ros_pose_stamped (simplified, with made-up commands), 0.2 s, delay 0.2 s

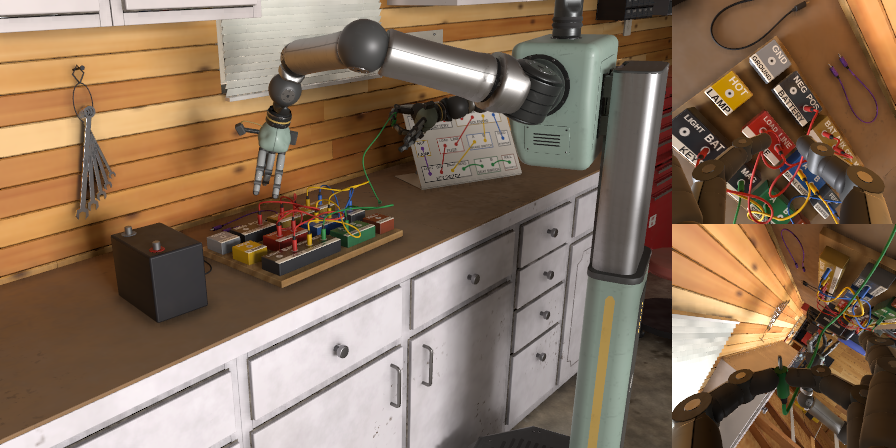R 588 -231 257, 58 80 -14, -69 39 -60, 5, tips 0 -14 128, 23 78 145, 0 9 129, -23 84 143. L 692 291 217, 34 -7 -94, 53 -81 25, 24, tips 0 21 145, 23 -103 129, 0 -20 147, -23 -103 129. Base. Camera -264 1610 658, 47 -82 -33, -87 -49 -2
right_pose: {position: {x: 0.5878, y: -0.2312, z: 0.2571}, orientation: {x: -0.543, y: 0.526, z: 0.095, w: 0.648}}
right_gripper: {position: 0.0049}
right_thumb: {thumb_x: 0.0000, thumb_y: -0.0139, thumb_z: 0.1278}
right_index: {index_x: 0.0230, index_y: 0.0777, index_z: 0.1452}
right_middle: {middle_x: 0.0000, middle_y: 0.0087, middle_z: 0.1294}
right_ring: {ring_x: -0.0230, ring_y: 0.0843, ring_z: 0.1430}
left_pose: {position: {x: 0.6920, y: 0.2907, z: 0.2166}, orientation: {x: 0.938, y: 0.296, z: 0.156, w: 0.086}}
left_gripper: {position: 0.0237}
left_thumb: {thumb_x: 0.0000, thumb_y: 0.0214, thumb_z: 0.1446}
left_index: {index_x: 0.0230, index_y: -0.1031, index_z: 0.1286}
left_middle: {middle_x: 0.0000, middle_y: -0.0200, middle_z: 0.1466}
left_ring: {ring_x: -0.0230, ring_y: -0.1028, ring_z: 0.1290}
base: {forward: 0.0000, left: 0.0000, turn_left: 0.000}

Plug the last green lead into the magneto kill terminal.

right_pose: {position: {x: 0.5548, y: -0.2001, z: 0.2253}, orientation: {x: -0.585, y: 0.489, z: 0.072, w: 0.643}}
right_gripper: {position: 0.0000}
right_thumb: {thumb_x: 0.0000, thumb_y: -0.0078, thumb_z: 0.1248}
right_index: {index_x: 0.0230, index_y: 0.0779, index_z: 0.1444}
right_middle: {middle_x: 0.0000, middle_y: -0.0052, middle_z: 0.1195}
right_ring: {ring_x: -0.0230, ring_y: 0.0886, ring_z: 0.1400}
left_pose: {position: {x: 0.6404, y: 0.1814, z: 0.2487}, orientation: {x: 0.955, y: 0.160, z: 0.208, w: 0.135}}
left_gripper: {position: 0.0239}
left_thumb: {thumb_x: 0.0000, thumb_y: 0.0210, thumb_z: 0.1448}
left_index: {index_x: 0.0230, index_y: -0.1030, index_z: 0.1284}
left_middle: {middle_x: 0.0000, middle_y: -0.0201, middle_z: 0.1465}
left_ring: {ring_x: -0.0230, ring_y: -0.1029, ring_z: 0.1293}
base: {forward: 0.0000, left: 0.0002, turn_left: 0.000}
